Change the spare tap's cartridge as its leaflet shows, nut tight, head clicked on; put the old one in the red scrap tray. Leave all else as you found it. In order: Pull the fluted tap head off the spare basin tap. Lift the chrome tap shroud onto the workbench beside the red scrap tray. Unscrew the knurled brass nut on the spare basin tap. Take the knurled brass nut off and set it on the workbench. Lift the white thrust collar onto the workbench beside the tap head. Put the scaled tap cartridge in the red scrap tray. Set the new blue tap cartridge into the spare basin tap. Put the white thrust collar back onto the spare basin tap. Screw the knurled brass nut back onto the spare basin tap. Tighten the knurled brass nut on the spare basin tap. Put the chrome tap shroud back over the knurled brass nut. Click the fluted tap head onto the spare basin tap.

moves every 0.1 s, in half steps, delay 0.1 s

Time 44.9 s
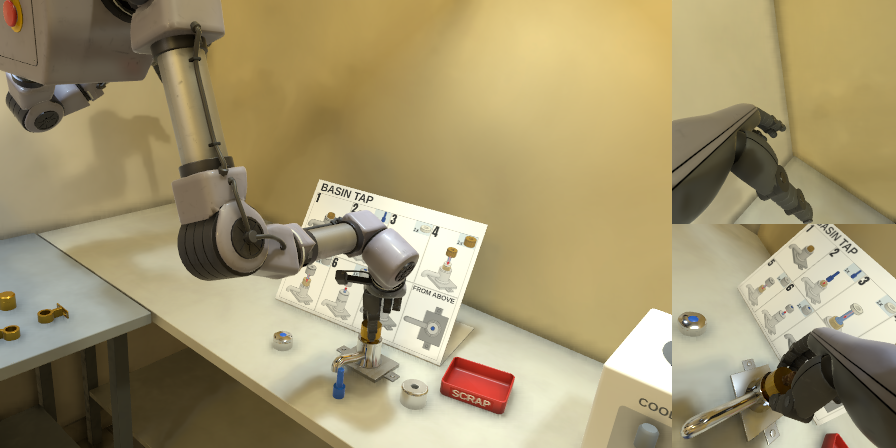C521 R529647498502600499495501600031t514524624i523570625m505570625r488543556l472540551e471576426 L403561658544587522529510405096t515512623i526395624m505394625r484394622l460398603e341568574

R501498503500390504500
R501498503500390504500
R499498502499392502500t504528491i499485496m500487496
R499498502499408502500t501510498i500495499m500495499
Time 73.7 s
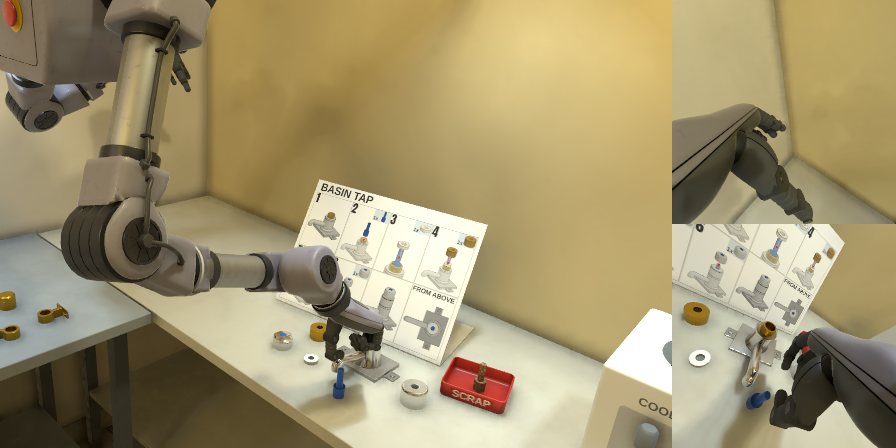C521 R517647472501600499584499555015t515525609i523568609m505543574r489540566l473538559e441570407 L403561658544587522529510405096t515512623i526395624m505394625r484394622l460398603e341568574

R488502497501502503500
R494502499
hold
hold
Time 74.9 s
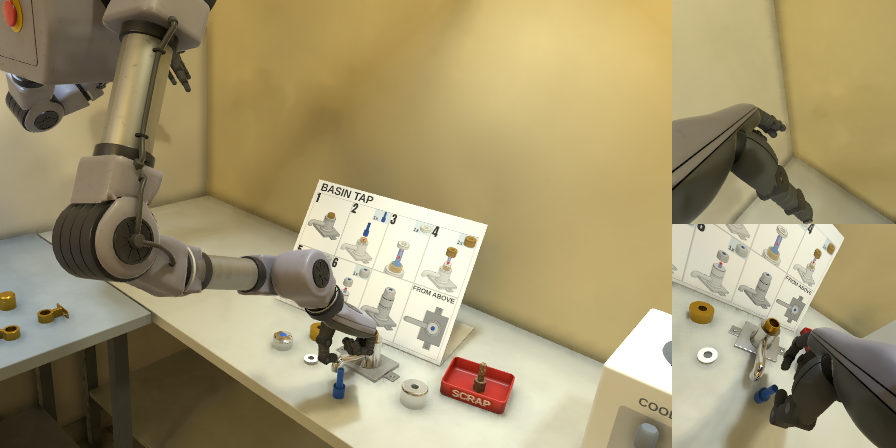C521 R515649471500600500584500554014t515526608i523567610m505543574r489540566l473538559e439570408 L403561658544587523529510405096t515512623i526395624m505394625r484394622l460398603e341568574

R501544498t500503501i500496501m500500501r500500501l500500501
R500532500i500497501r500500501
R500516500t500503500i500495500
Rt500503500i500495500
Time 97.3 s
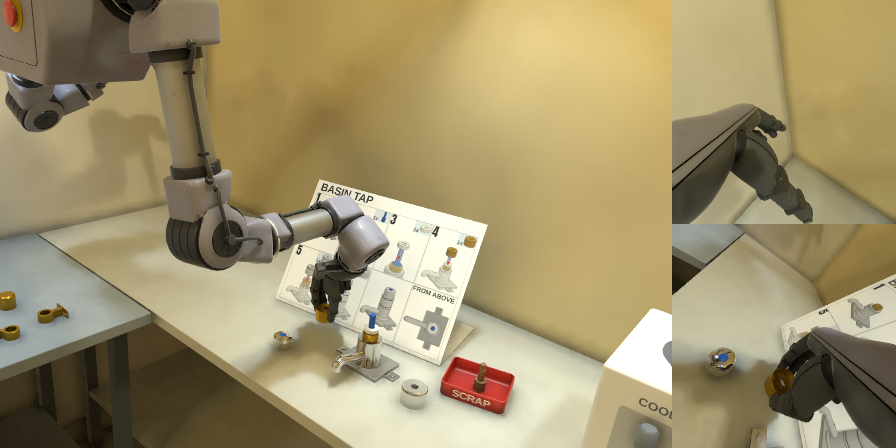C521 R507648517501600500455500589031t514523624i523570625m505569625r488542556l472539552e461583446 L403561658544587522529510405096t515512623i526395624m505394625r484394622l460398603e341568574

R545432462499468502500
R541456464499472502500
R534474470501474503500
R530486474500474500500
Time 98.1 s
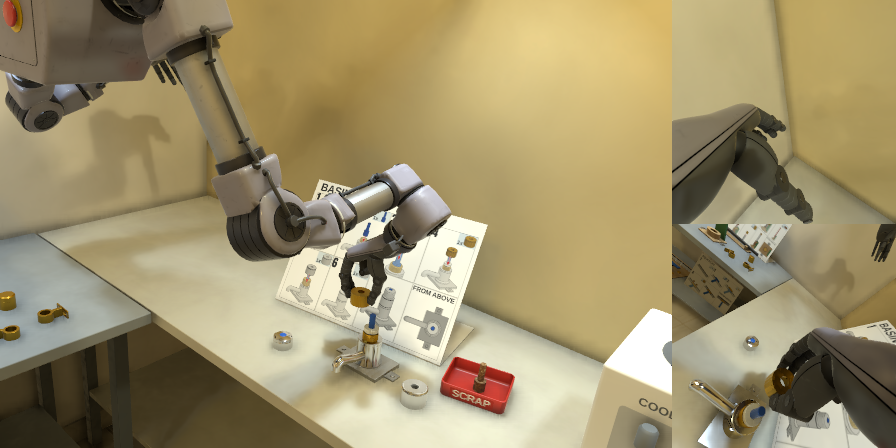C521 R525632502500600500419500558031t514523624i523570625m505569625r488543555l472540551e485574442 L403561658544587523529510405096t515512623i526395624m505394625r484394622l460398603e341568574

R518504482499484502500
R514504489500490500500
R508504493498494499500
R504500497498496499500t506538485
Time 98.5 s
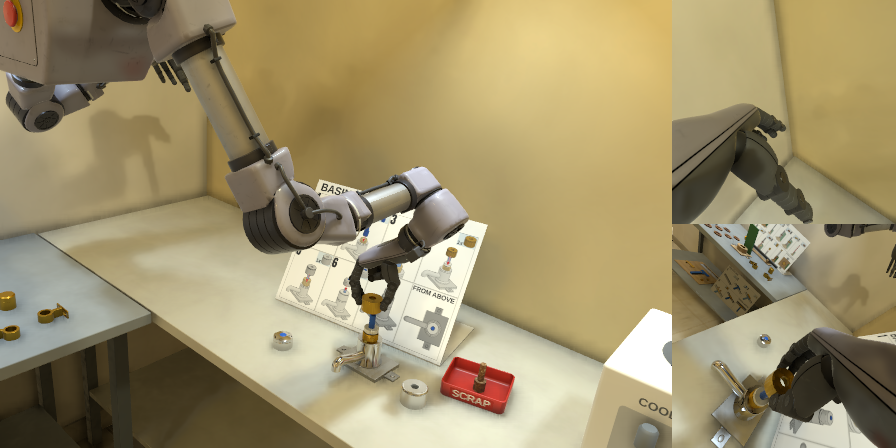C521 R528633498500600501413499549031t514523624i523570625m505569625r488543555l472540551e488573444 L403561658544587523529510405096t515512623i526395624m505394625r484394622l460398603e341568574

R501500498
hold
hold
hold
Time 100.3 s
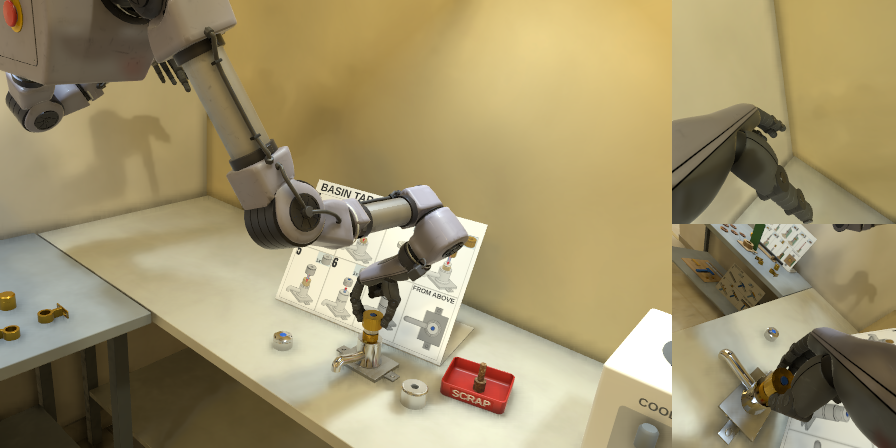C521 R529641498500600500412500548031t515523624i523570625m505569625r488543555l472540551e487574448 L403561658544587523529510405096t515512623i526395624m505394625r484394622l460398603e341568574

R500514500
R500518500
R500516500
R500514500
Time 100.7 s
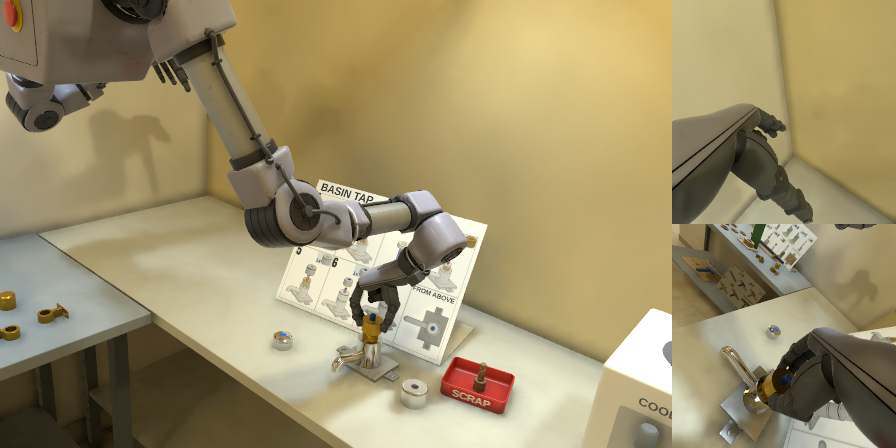C521 R529644498500600500412500548031t515523624i523570625m505569625r488543555l472540551e487574449 L403561658544587523529510405096t515512623i526395624m505394625r484394622l460398603e341568574

R500512500
hold
hold
R498502499
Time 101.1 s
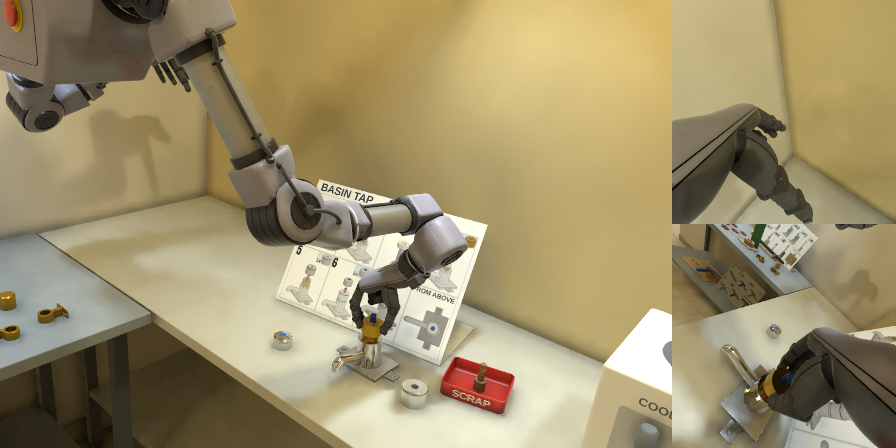C521 R529645498499600500412499548031t516523624i523570625m505568625r488543555l472540551e487574450 L403561658544587523529510405096t515512623i526395624m505394625r484394622l460398603e341568574

R498496499
R500492500
R500488500t503539484m500482492
R500490500
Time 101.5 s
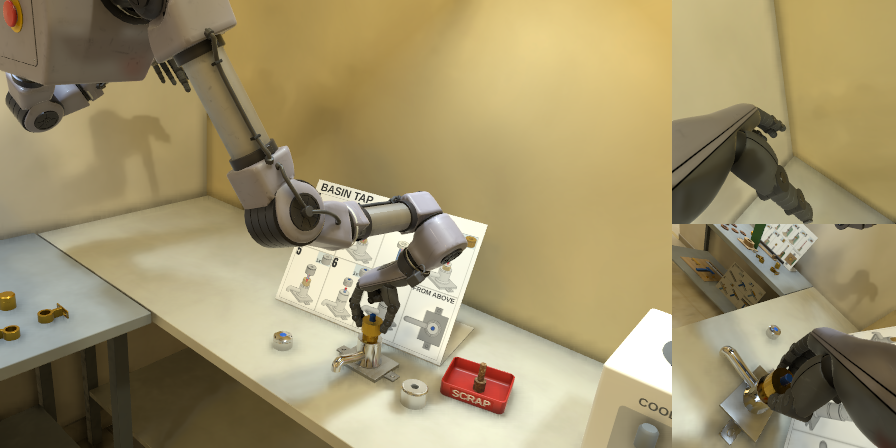C521 R529643498500600500412500548031t515523624i523570625m505569625r488543555l472540551e487574449 L403561658544587522529510405096t515512623i526395624m505394625r484394622l460398603e341568574

R500494500
hold
hold
hold
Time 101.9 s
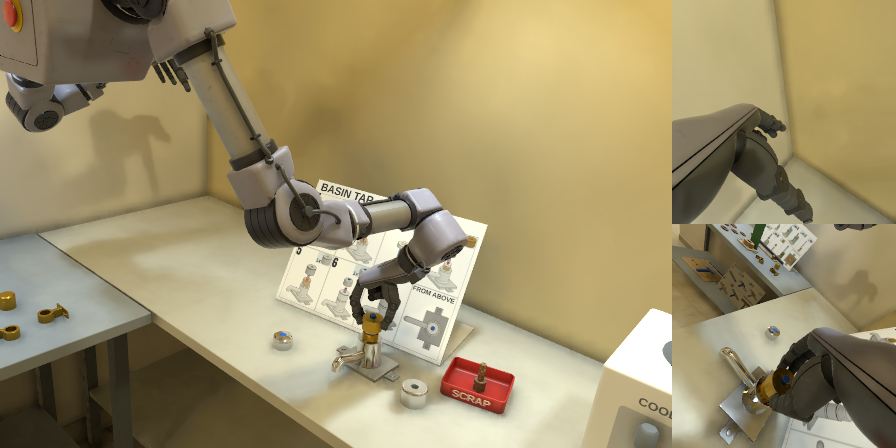C521 R529643498500600500412500548031t514523624i523570625m505569625r488543555l472540551e487574449 L403561658544587523529510405096t515512623i526395624m505394625r484394622l460398603e341568574

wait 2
R500504500
R498508499
R498512499
R498512499
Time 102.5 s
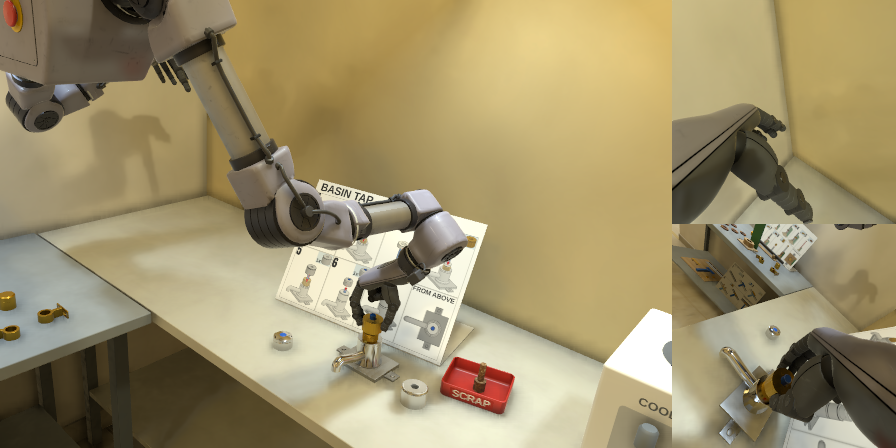C521 R529644498500600500412500548031t514523624i523570625m505569625r488543555l472540551e487574449 L403561658544587523529510405096t515512623i526395624m505394625r484394622l460398603e341568574

R500512500t506538484
R502510501
hold
hold
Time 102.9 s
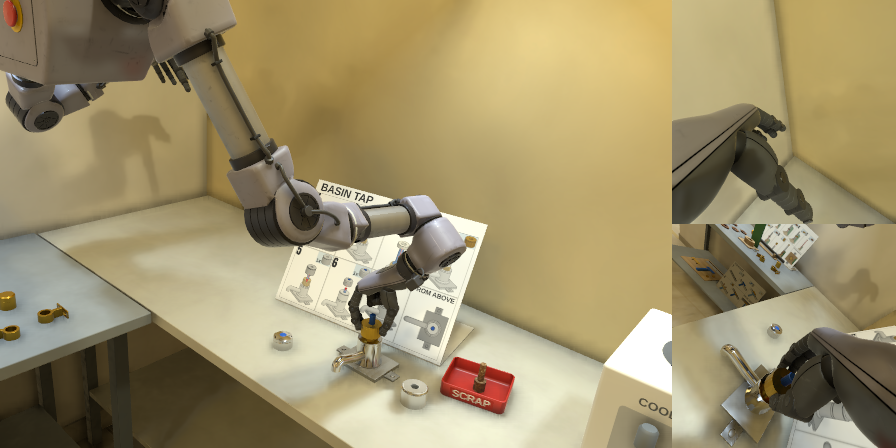C521 R529646498500600500412500548031t514523624i523570625m505569625r488543555l472540551e487574451 L403561658544587523529510405096t515512623i526395624m505394625r484394622l460398603e341568574

R500502500501526498500
R498502499501554498500
R498502499500582500500
R498502499500602500500
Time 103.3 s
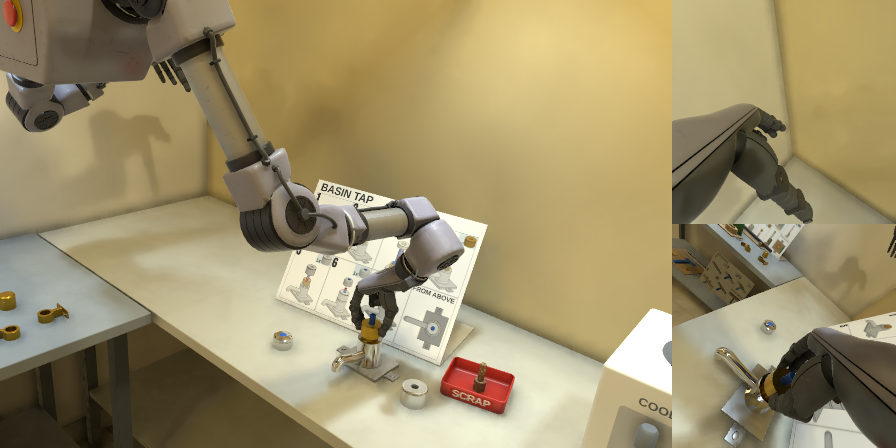C521 R529646498500600500422500563031t515523624i523570626m505569625r488543555l472540551e485575445 L403561658544587522529510405096t515512623i526395624m505394625r484394622l460398603e341568574

R496502500500614500500
R496504500503614499500
R495504502503616499500
R495502502501614498500
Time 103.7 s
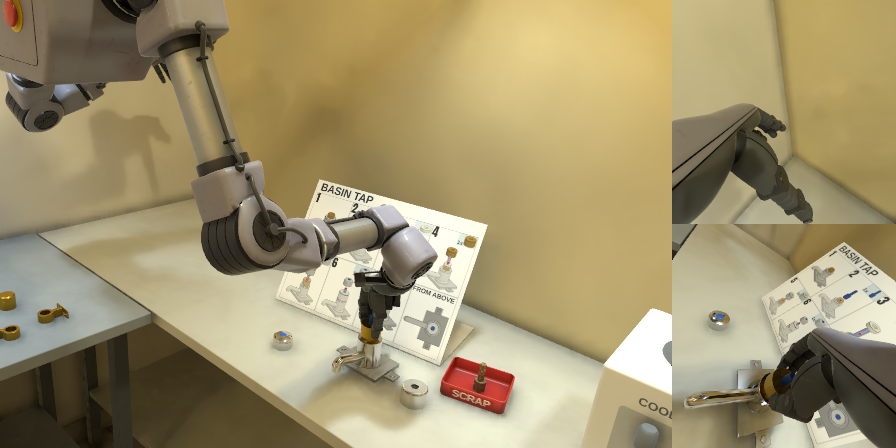C521 R529646498500600499488501599031t515523624i523570626m505569625r488543555l472540551e474575427 L403561658544587522529510405096t515512623i526395624m505394625r484394622l460398603e341568574

R496502505501614498500
R496504505501614498500
R496502505501616498500
R497502505500614500500
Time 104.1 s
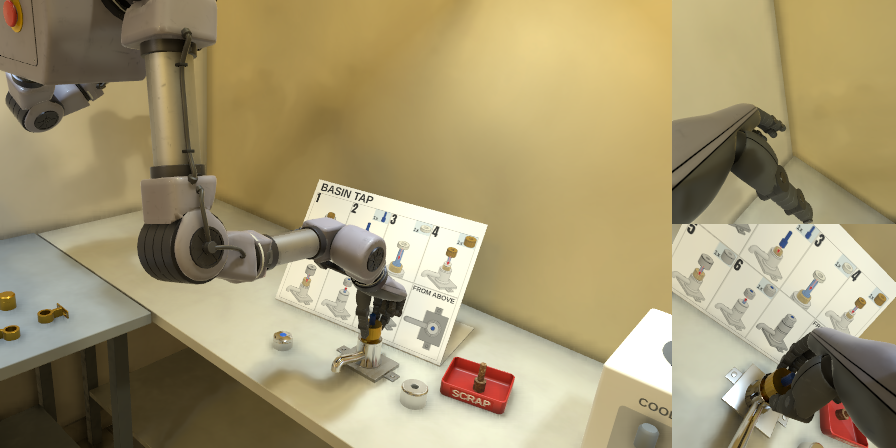C521 R529646498499600500572501570031t514523624i522570625m505569625r488543555l472540551e449581432 L403561658544587522529510405096t515512623i526395624m505394625r484394622l460398603e341568574

R497502507498614499500
R498502508498614499500
R498502508499616497500
R499502506499616497500t508538485i498480493m500481493
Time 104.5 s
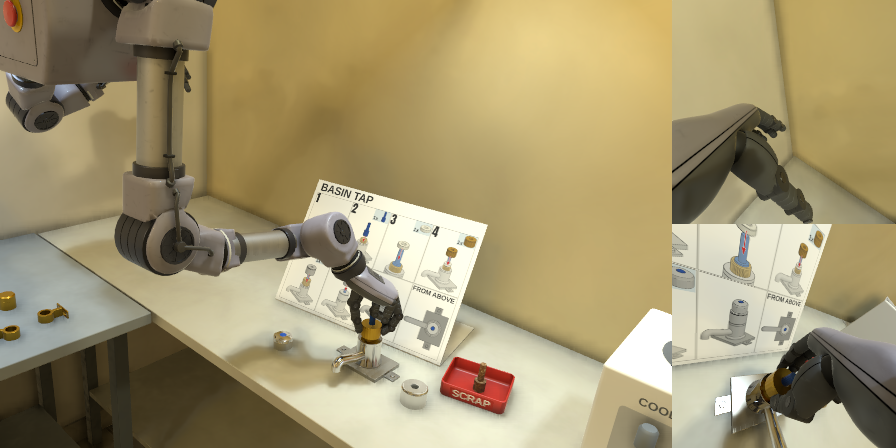C521 R529646498499600500600501496031t513523624i522569625m505570625r488543555l472540551e442584450 L403561658544587523529510405096t515512623i526395624m505394625r484394622l460398603e341568574

R501502507498616499500
R501502507499616502500
R503502508500616500500
R504502506500612500500t507529491i499484496m500485495
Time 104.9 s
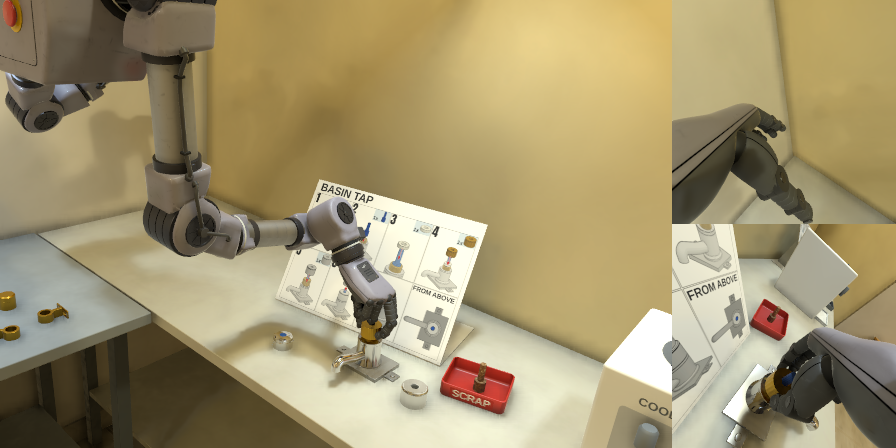C521 R529646498500600500572500430031t513524624i523570625m505570625r488543555l472540551e449584464 L403561658544587523529510405096t515512623i526395624m505394625r484394622l460398603e341568574

R502502505499596502500t502510498i500494499m500495499
R502502505499570502500t500499500i500501500m500500501
R502502505499542502500m500501500
Rt501499500
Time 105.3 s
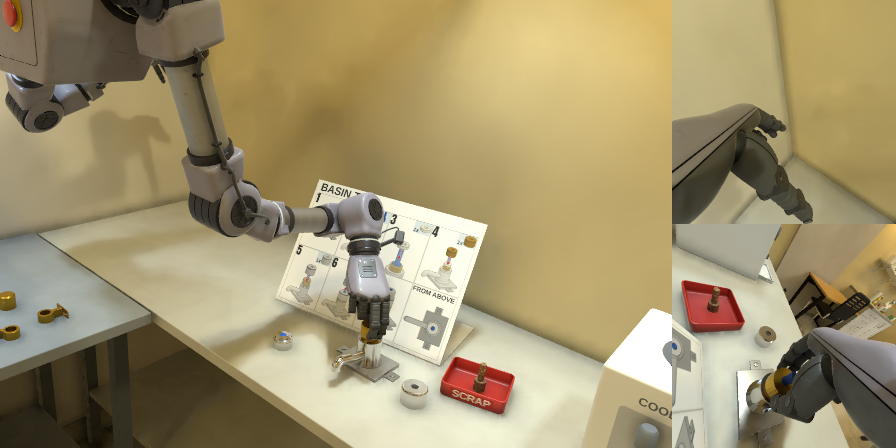C521 R529646498500600500513500401033t512523624i523571626m505572626r488543555l472540551e462580476 L403561658544587523529510405096t515512623i526395624m505394625r484394622l460398603e341568574

Rt501499500i500500499m500499499
Rt500497500i500502500m500500499
Rt501493500i501506500m500504499r500499503l500499502
R499500502500486500500t501493500i501509500m500507499r500499505l501498505
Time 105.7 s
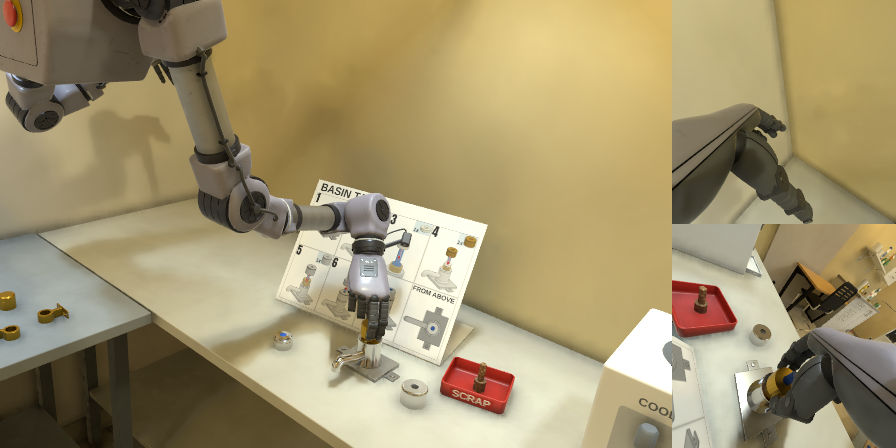C521 R529647499500600500506500400039t513520624i523574625m505575626r488543555l472540551e464579477 L403561658544587522529510405096t515512623i526395624m505394625r484394622l460398603e341568574

R499500502500462500500i501506500m500507499r500499505l501498506
R498502499502432501500t501498500i500501500m500503500r500499506l500499505
R498502499503408499500i500498500m500499500r500499505l500500503
R499500497501394498500r500499504l500500502
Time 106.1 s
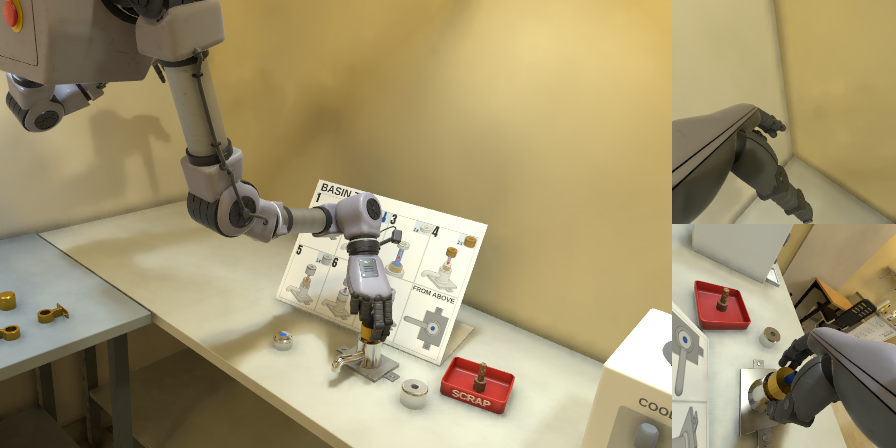C521 R529647499499600500540501408051t514515624i524580625m505581625r489541562l473538558e455582470 L403561658544587522529510405096t515512623i526395624m505394625r484394622l460398603e341568574

R499500497501388498500m500498500
R501500498501390498500r500499501
R501500498501390498500r500500501
R498500499501388498500
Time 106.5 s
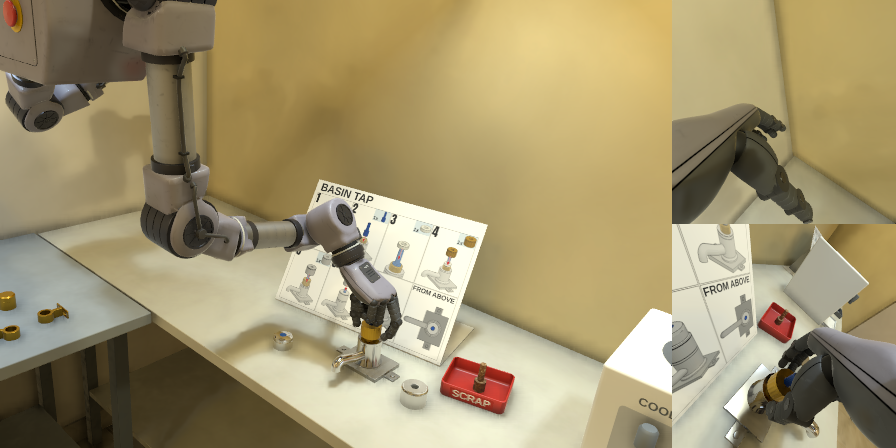C521 R529647499499600500589501455049t515514624i523579625m505579625r489540565l473538559e446584458 L403561658544587522529510405096t515512623i526395624m505394625r484394622l460398603e341568574

R499498497503390499500
R501498498503390499500
R503498499503388499500
R500498500502390501500
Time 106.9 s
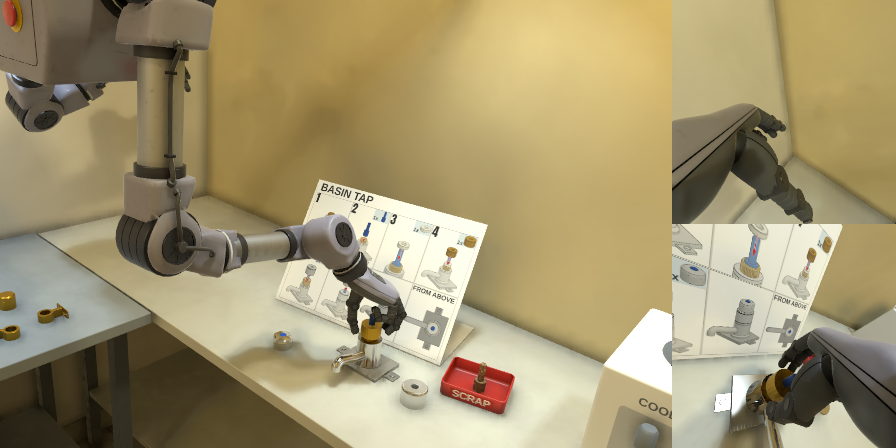C521 R529647499500600499594501533049t515514624i523579625m505579625r489540566l473538559e445583440 L403561658544587522529510405096t515512623i526395624m505394625r484394622l460398603e341568574

R500498500502390501500
R500498500504390502500
R502498501503388504500
R503496499501388503500
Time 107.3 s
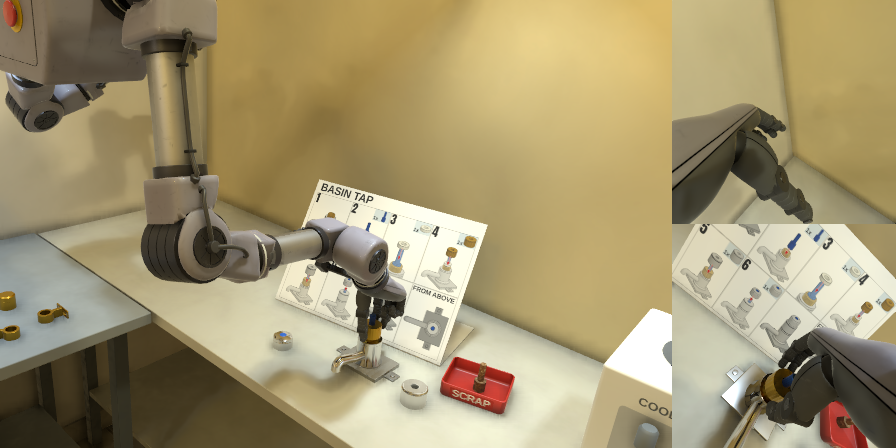C521 R529647498501600499534501594049t515514624i523579625m505579625r489540566l473538559e464577426 L403561658544587522529510405096t515512623i526395624m505394625r484394622l460398603e341568574

R502496501501386503500
R500498500503386504500t500504500i500496500m500497500
R499498502502386505500t500505500i500495500m500496500
R499496502500388504500i500495500m500496500
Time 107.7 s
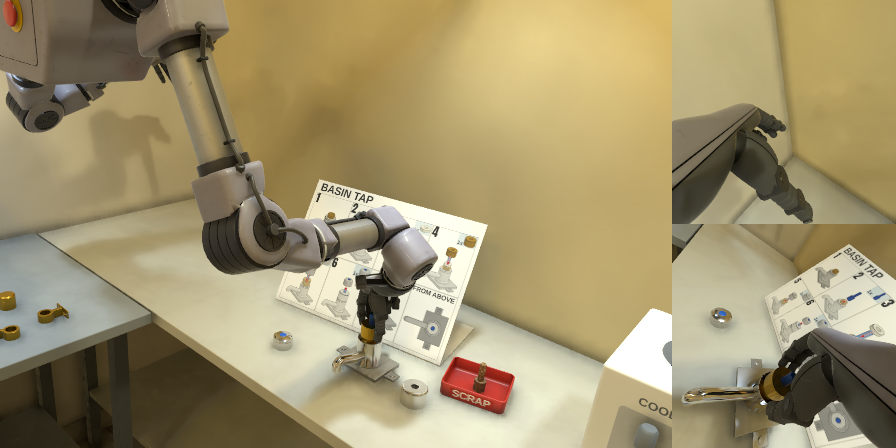C521 R529647498501600499464501593048t515515624i523578625m505578625r489540566l473538559e478575431 L403561658544587523529510405096t515512623i526395624m505394625r484394622l460398603e341568574

R499496502499390502500t500504500i500495500m500496500
R500498500499400502500t500503500i500495500m500496500
R499498502498418504500t500503500i500495500m500496500
R499498502496448503500t500498500i500501500m500496500
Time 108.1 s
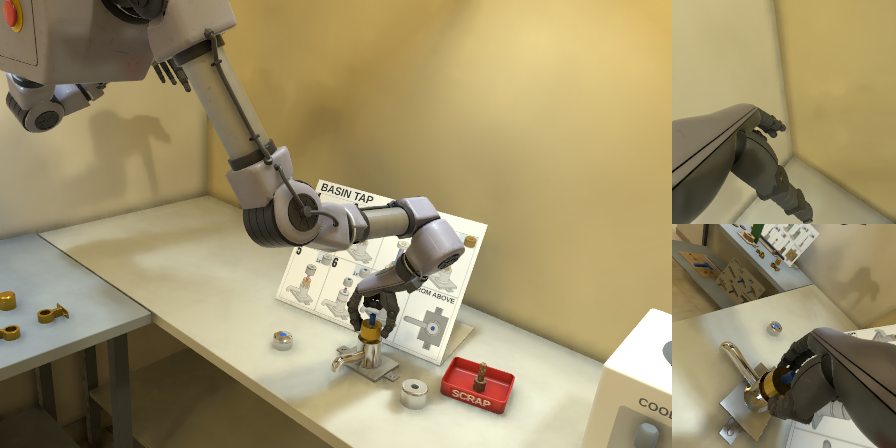C521 R529647498501600501409500542037t515520624i523572625m505573625r489540566l473538559e487574453 L403561658544587523529510405096t515512623i526395624m505394625r484394622l460398603e341568574

Ri500501500m500496501
R501498498m500496501
Rt501500500i500499500m500501500
R501500498500500500500t501516497i499491498m500493497r500500498l500500499
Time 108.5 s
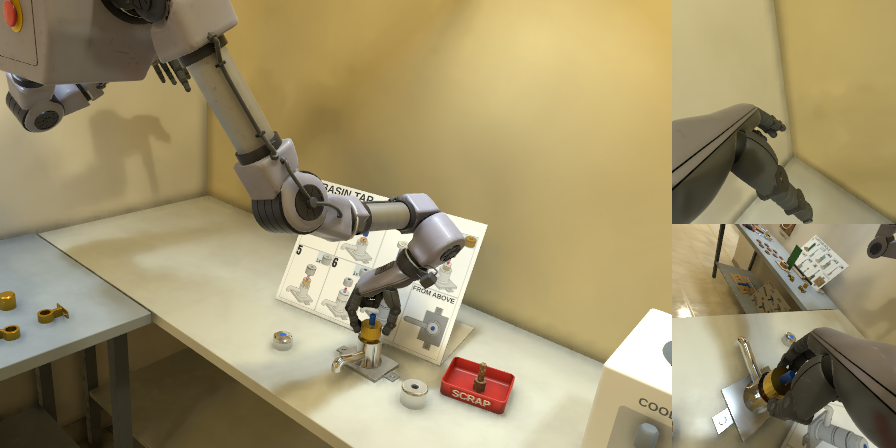C521 R529647499500600500402500520037t515518624i523573626m505569626r489540566l473538559e488573461 L403561658544587523529510405096t515512623i526395624m505394625r484394622l460398603e341568574

R501500498500506500500t503531492i499484496m500486494r500500497l500500497
R501500498500528500500t503537487i498480494m500482492r500500497
R501500498500556500500t503531490i499484496m500485494r500500497
R501500498500584500500t504528492m500486495r500500497l500500498
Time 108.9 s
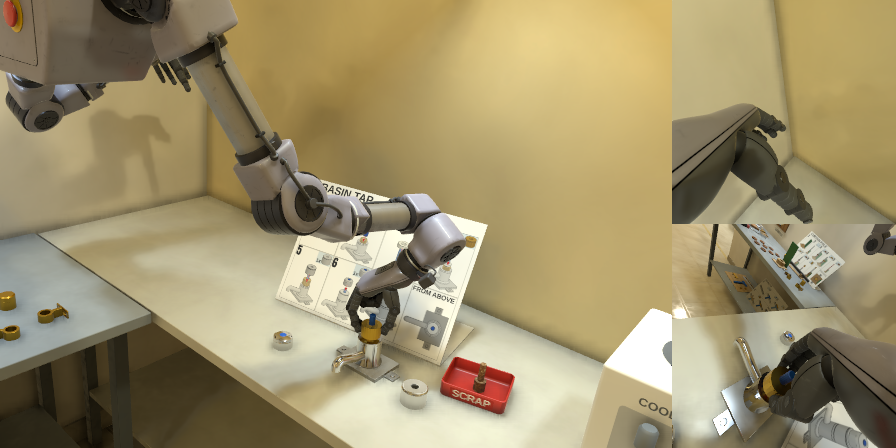C521 R529647499500600500404500528031t514523624i523571625m505568625r489540563l473538557e488574458 L403561658544587523529510405096t515512623i526395624m505394625r484394622l460398603e341568574

R500500500500604500500t506531490i499483495m500484494r500500497l500500498
R498500499500612500500t506534487i498481494m500482493r500500497l500500498
R498500499503612499500t506537485i498480494m500482492r500501497l500501498
R498500499503612499500l500501498
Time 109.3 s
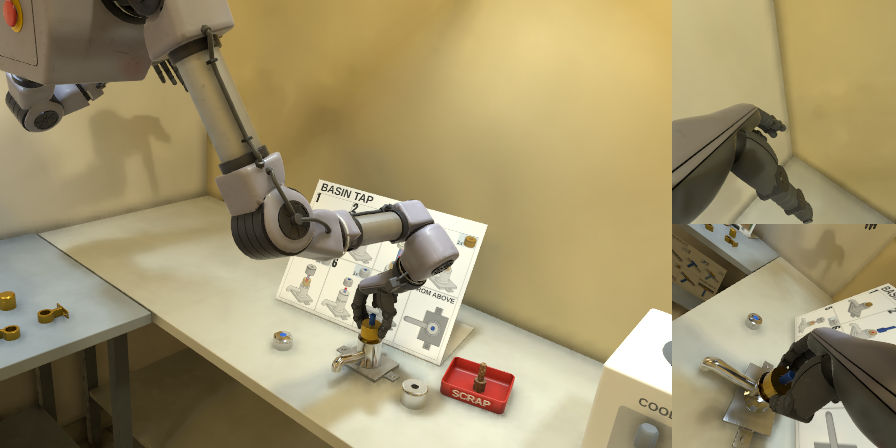C521 R529647498500600499443501582031t514523624i523570625m505568625r489540560l473538554e482575438 L403561658544587522529510405096t515512623i526395624m505394625r484394622l460398603e341568574

R496500500503612499500r500501498l500501498
R496500503503614499500r500501498l500501498
R496500503503614499500
R496500503501614498500
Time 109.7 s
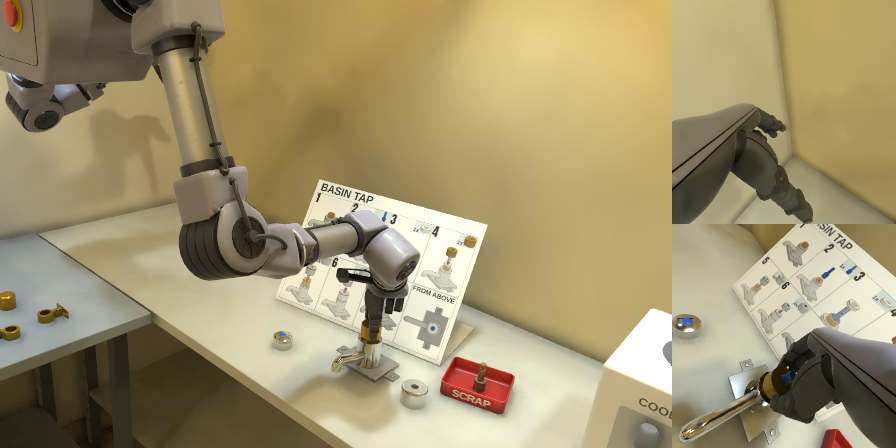C521 R529647498500600499518501598030t513523624i523570625m505567625r488542557l473539552e467577425 L403561658544587522529510405096t515512623i526395624m505394625r484394622l460398603e341568574

R496500505501612498500t508537485r500501499l500501499
R496500505501612498500
R497500505499612497500
R497500507499612497500
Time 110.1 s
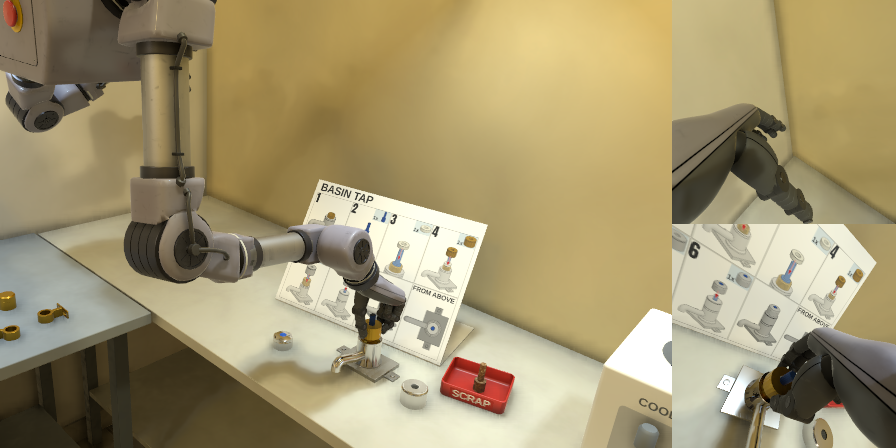C521 R529647497499600500584501555031t513523624i523570625m505568625r488543555l472540550e448582433 L403561658544587522529510405096t515512623i526395624m505394625r484394622l460398603e341568574

R498500508499612497500
R498500508500614500500
R500500509500612500500
R500500509498612499500
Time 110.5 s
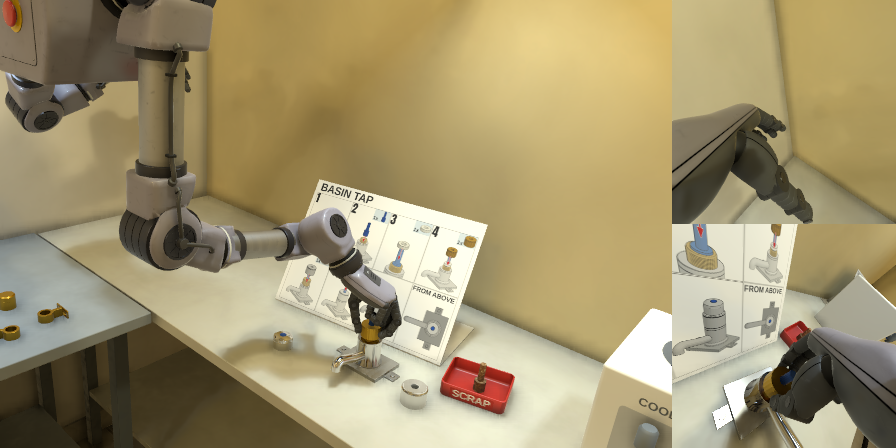C521 R529647497499600500598501478031t513523624i523570625m505568625r488543555l472540550e443584451 L403561658544587523529510405096t515512623i526395624m505394625r484394622l460398603e341568574

R503500508498612499500t509537485m500482493
R503500508498612499500
R503500508498606499500t506525493i499487497m500488496
R506500507500588500500t501506499i500497499m500497499
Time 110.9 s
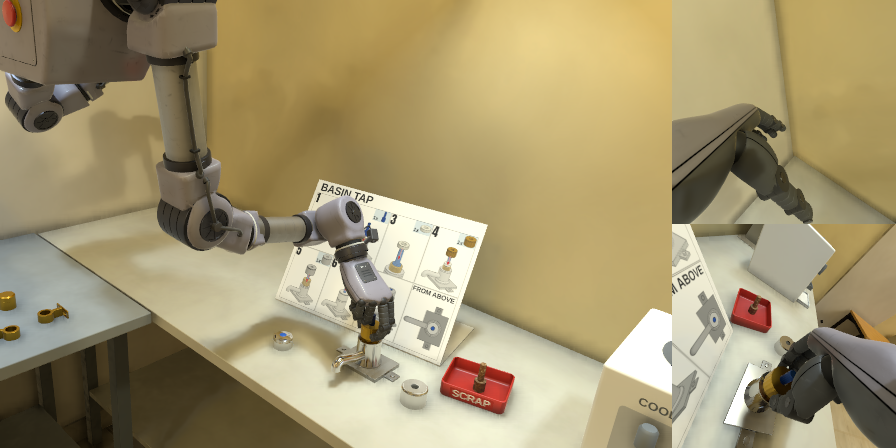C521 R528647498500600500544500410031t514523624i523571625m505568625r488543555l472540550e456582472 L403561658544587523529510405096t515512623i526395624m505394625r484394622l460398603e341568574

R506498505500566500500t499500500i500500499m500500499
R505498504500534500500t500499500i500501500m500500499
hold
Rt501499500m500499500
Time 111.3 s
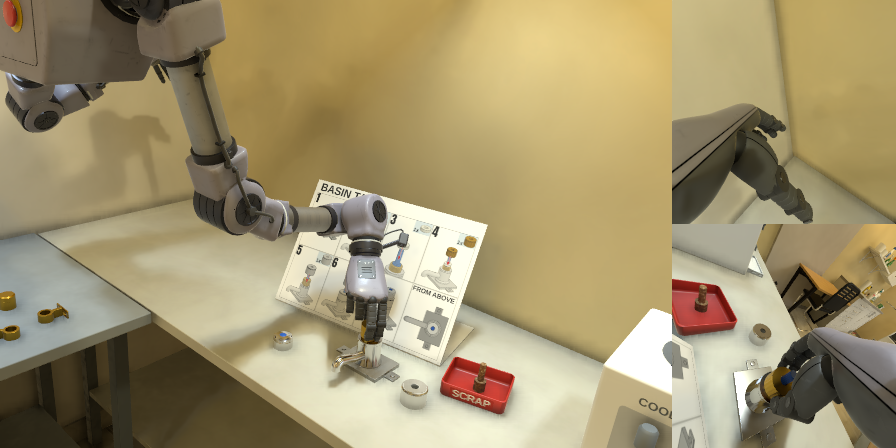C521 R529647498500600500507500400035t512521624i523572625m505571625r488543555l472540550e463580476 L403561658544587523529510405096t515512623i526395624m505394625r484394622l460398603e341568574

Rt501497500i500503500m500502500
Rt501492500i501508500m500506500r500498504l500499503
R501500503500482500500t501493500i501509500m500508500r500497506l501497505
R500502500499458502500t501496500i500504500m500507500r500497507l501498506
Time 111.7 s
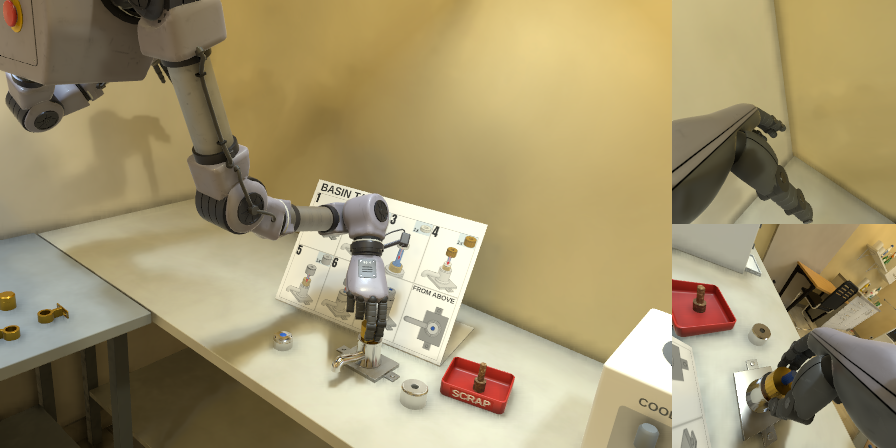C521 R529647498500600500506500400042t514518624i523576625m505574625r488542556l472540551e464580477 L403561658544587523529510405096t515512623i526395624m505394625r484394622l460398603e341568574

R498502499500430500500t501500500m500502500r500499506l500499505
R498502499500406500500i500497500r500500505l500500504
R498500499500392500500
R499500497501388498500
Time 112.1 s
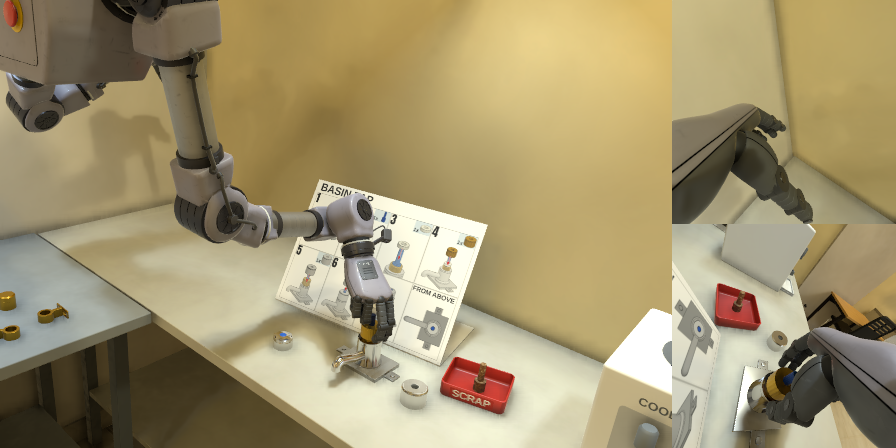C521 R529647499499600500550500413050t515515624i523580625m505579625r489540564l473538558e454583470 L403561658544587522529510405096t515512623i526395624m505394625r484394622l460398603e341568574

R501500498501390498500l500500501
R499500497501388498500
R500500500503390499500
R500500500503386499500
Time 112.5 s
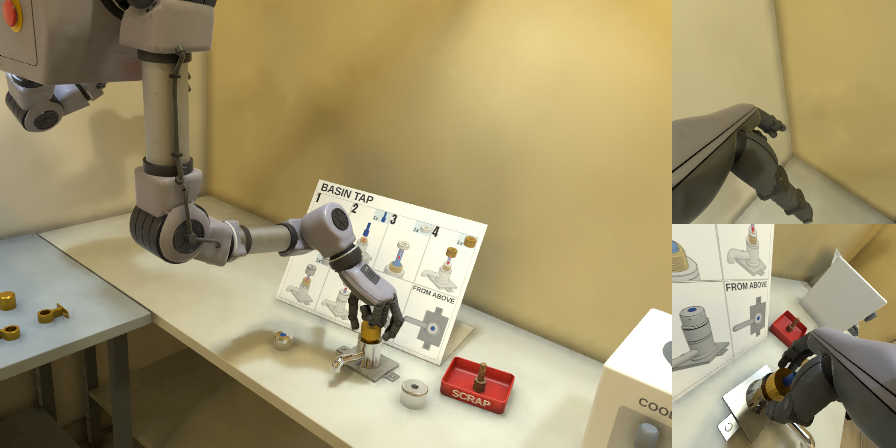C521 R529647498499600499597500475049t515515624i523578625m505579625r489540566l473538559e443584453 L403561658544587522529510405096t515512623i526395624m505394625r484394622l460398603e341568574

R501498498503388499500
R501498498502388501500
R501498498502390501500
R502498501504390502500
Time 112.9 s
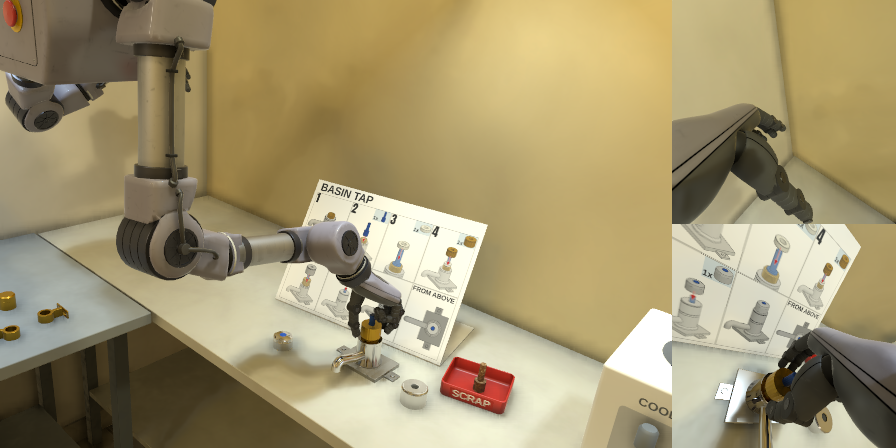C521 R529647498500600498584501553049t515515624i523578625m505579625r489540566l473538560e447582435 L403561658544587522529510405096t515512623i526395624m505394625r484394622l460398603e341568574

R502498501504390502500
R502498501503388504500
R500498500501388503500
R501496503501390503500
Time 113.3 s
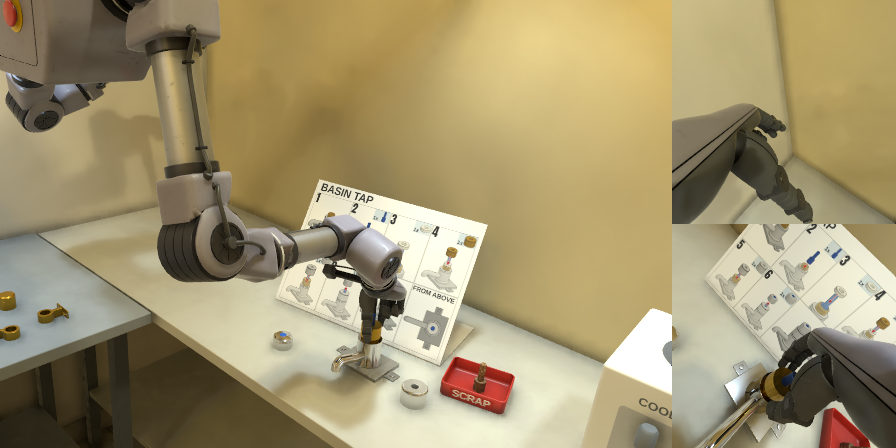C521 R529647498501600499521501598049t515515624i523578625m505579625r489540566l473538560e465577425 L403561658544587522529510405096t515512623i526395624m505394625r484394622l460398603e341568574

R499498502503390504500t500504500i500496500m500496500
R501498503502388505500t500505500i500495500m500495500
R502498501500388504500i500495500m500495500
R499496502499390502500t500504500i500495500m500495500
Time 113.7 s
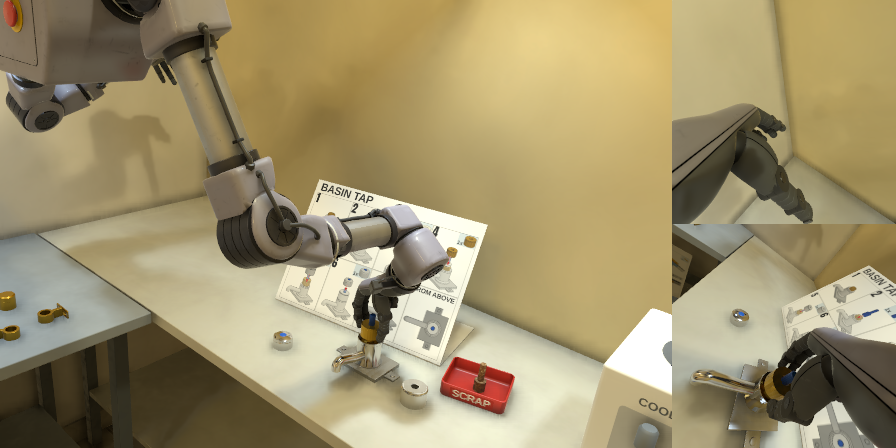C521 R529648498501600500444501583043t515518624i523575625m505576625r489540566l473538560e481575437 L403561658544587523529510405096t515512623i526395624m505394625r484394622l460398603e341568574

R497496501499404502500i500495500m500495500
R497498501496420503500t500503500i500499500m500495500
R499498502496452503500t500499500i500501500m500495500
Rt500501500i500498500m500499500
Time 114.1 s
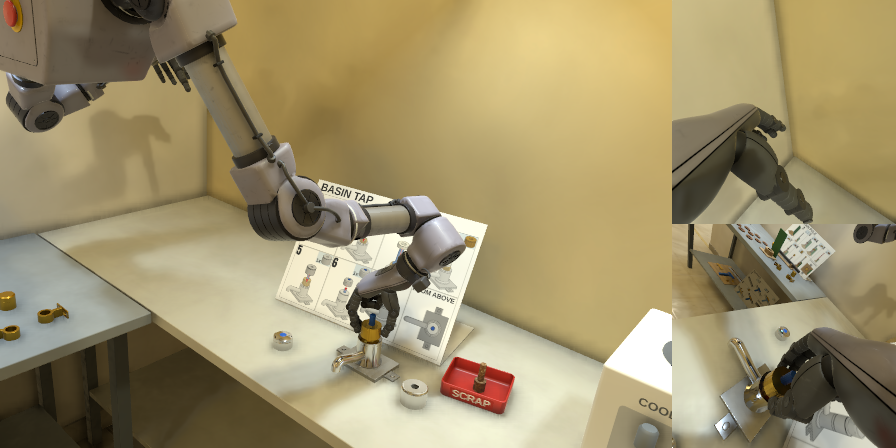C521 R529647498501600501404500529035t515520624i523572626m505570625r489540566l473538560e487574457 L403561658544587523529510405096t515512623i526395624m505394625r484394622l460398603e341568574

R499498497497496501500t501517496i499490498m500493497r500500498l500500498
Rt503529492i499484496m500488495r500500497
R501500498t503529491i499484495m500487494l500500497
R501500498500518500500t504533489i499482495m500485494r500500497
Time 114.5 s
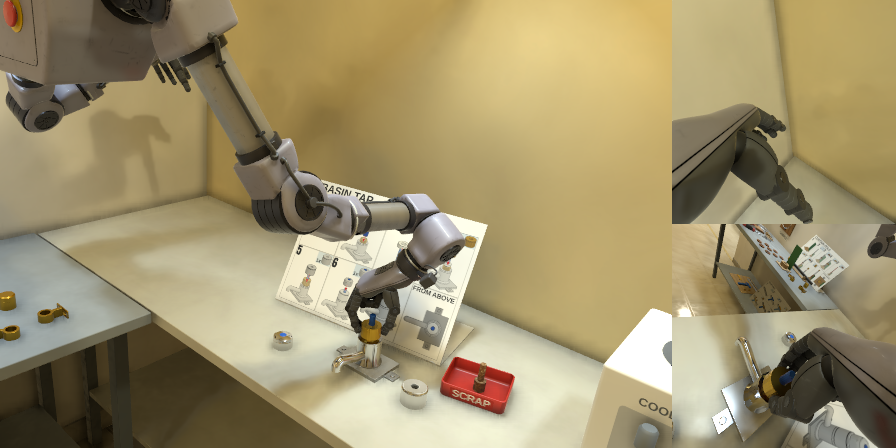C521 R529647499500600500402500520032t514522624i523571625m505568625r489540564l473538558e488573461 L403561658544587523529510405096t515512623i526395624m505394625r484394622l460398603e341568574

R501500498500542500500t504536487i498480494m500484493r500500497l500500498
R501500498500570500500t505536486l500500498
R501500498500596500500r500500497l500500498
R499500497500608500500t507536486l500500498
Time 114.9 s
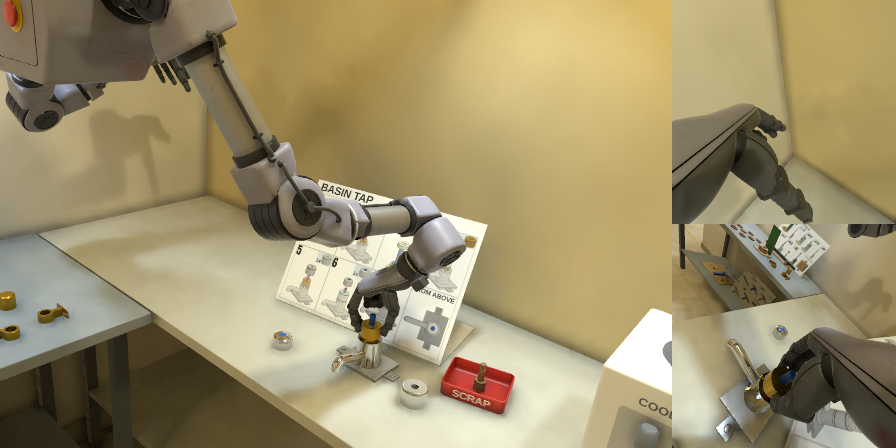C521 R529647498500600499415500553030t513523624i523570625m505568624r489540560l473538555e486575447 L403561658544587522529510405096t515512623i526395624m505394625r484394622l460398603e341568574

R498500499503614499500r500501497l500501498
R498500499503614499500
R496500500503614499500
R497500501502614501500t507536486r500501499l500501498
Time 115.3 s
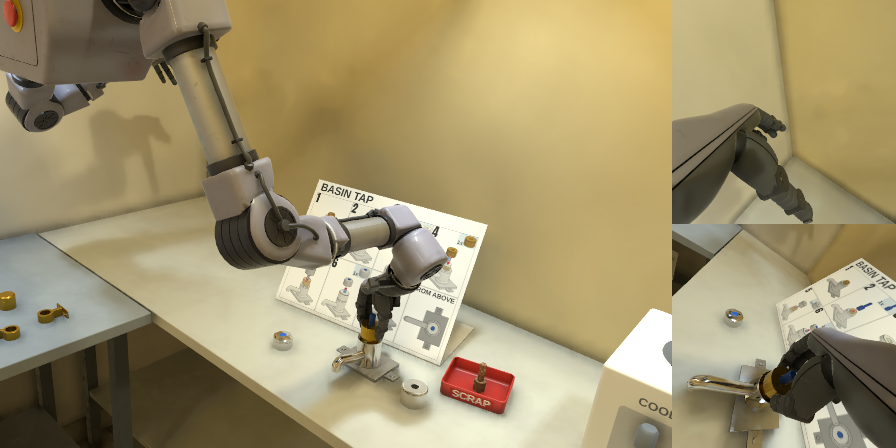C521 R529647498500600499479501598030t513523624i523570625m505568624r488541557l473539553e474575427 L403561658544587522529510405096t515512623i526395624m505394625r484394622l460398603e341568574

R496500503503612499500
R496500503501614498500
R496500505501612498500t508536486r500501499l500501499
R496500505501610498500
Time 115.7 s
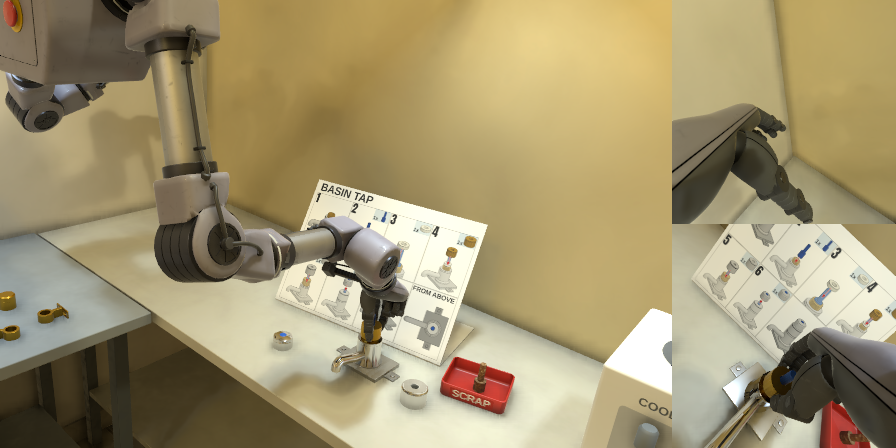C521 R529647498499600499548501588030t513523624i523570625m505568624r488542556l472539551e459579426 L403561658544587522529510405096t515512623i526395624m505394625r484394622l460398603e341568574

R497500505501612498500
R497500507499614497500
R498500508499612497500
R498500508499612497500
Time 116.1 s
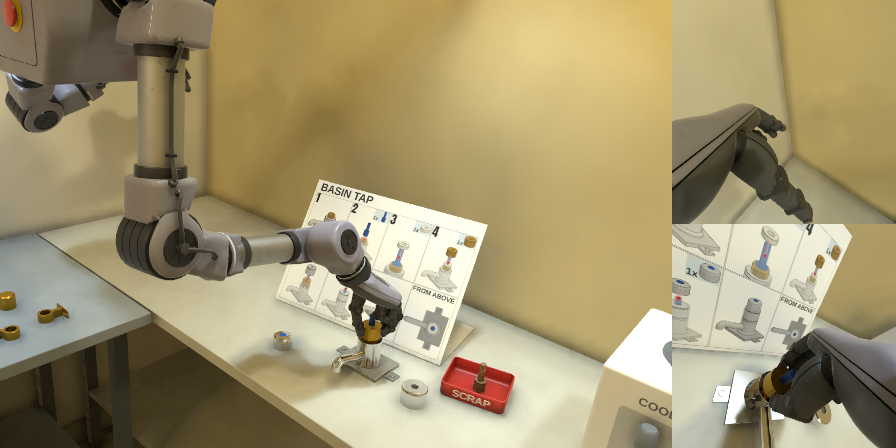C521 R529647497499600500596501528030t514523624i523570625m505568624r488543556l472540551e444583440 L403561658544587523529510405096t515512623i526395624m505394625r484394622l460398603e341568574

R500500509500612500500
R500500509500612500500
R502500510498612499500
R503500508498612499500
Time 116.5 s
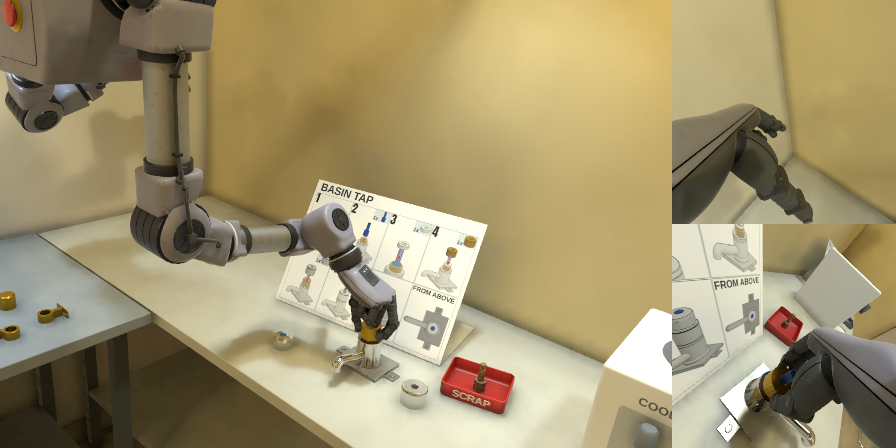C521 R528647497499600501587501450030t514523624i523570625m505568624r488543556l472540551e445584458 L403561658544587523529510405096t515512623i526395624m505394625r484394622l460398603e341568574

R503500508500610500500t507532489i498482495m500485495
R506498507500596500500t504515496i499492498m500493498
R506498507498580499500t500499500i500499500m500499500
R505498504498550499500i500501500m500500499
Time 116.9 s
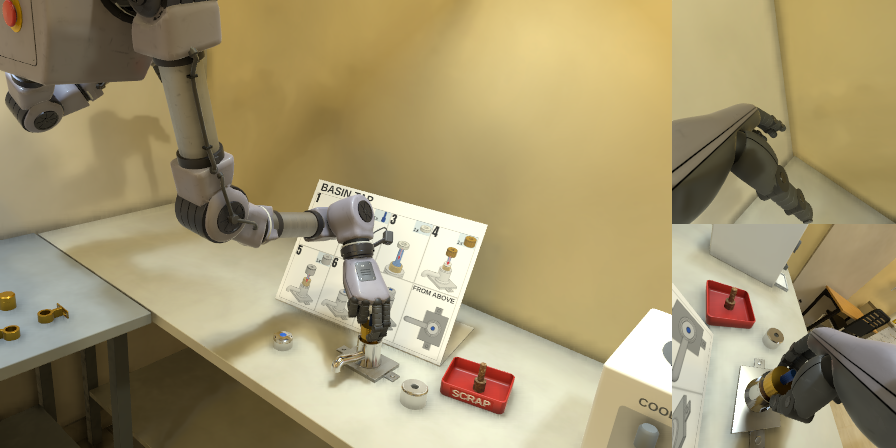C521 R528647498500600500528501404031t513523624i523571625m505568625r488543556l472540551e458581473 L403561658544587523529510405096t515512623i526395624m505394625r484394622l460398603e341568574

R505498504500522500500t501499500m500500499
Ri500501500m500500499
Rt501499500i500501500m500501500
Rt501494500i500505500m500504500r500499502l500499501
